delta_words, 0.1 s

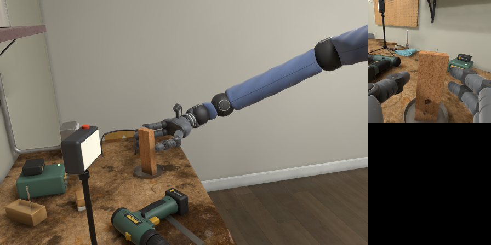R -131 390 1017, -65 10 -75, -76 -5 65, 72, tips 0 -48 177, 15 47 178, -15 46 178. Camera 1393, -1 31 95, 100 5 0

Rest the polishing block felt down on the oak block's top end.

R right 7 up 16 away 8 tipaway 0 open 1t500500500i500500500m500500500
